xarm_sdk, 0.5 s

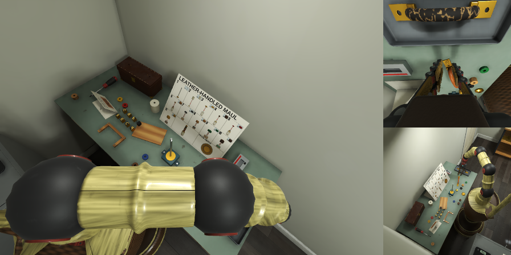R 223 -511 48, 20 36 -91, -88 48 0, 26. Base. Camera 54 -276 886, 50 0 -87, 20 -97 12
arm.set_servo_cartesian([223.2, -510.6, 48.1, 179.9, 24.5, -118.8])
arm.set_gripper_position(170)
base.move(0.0, 0.0, 0.0)

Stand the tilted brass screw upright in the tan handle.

arm.set_servo_cartesian([224.7, -507.7, 42.9, 180.1, 24.4, -119.0])
